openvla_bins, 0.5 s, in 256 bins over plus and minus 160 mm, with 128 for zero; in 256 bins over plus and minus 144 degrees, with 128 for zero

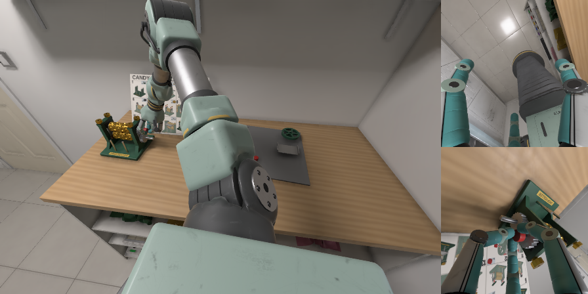R -328 -75 776, -47 57 68, -87 -44 -23, 12, tips 0 -9 142, 16 4 146, -16 4 146. L -422 125 83, 0 74 67, 18 -66 73, 142, tips 0 82 147, 71 -41 147, -71 -41 147. Base. Head -80 42. Camera 583, 0 -74 -67

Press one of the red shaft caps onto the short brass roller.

123 127 130 125 128 128 0 128 128 128 128 128 128 128 128 128 128 128 128 128 128 128 255 128 128 128 128 128 128 128 128 128 128 128 128 128 128
